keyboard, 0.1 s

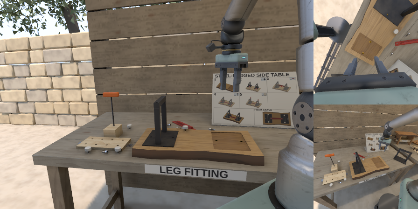R 264 111 720, -2 100 0, -42 0 91, 52. Camera 355, -1 22 98, 100 4 0

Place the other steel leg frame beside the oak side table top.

> d27 f2 s6 e6
